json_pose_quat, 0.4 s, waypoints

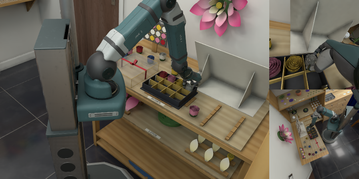R 546 248 64, 1 33 -94, 100 0 1, 28, tips 16 17 124, 15 76 125, 6 43 69. Base. Camera 38 -822 859, 15 79 -59, 99 -15 5
{"arm": {"position": [0.546, 0.248, 0.064], "rotation": [0.117, -0.695, -0.698, -0.122], "gripper": 0.028, "thumb": [0.016, 0.017, 0.124], "index": [0.015, 0.076, 0.125], "middle": [0.006, 0.043, 0.069]}, "base": [0.000, 0.000, 0.000]}

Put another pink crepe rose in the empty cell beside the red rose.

{"arm": {"position": [0.546, 0.248, 0.067], "rotation": [0.118, -0.695, -0.699, -0.123], "gripper": 0.032, "thumb": [0.016, 0.015, 0.124], "index": [0.015, 0.079, 0.125], "middle": [0.006, 0.043, 0.073]}}
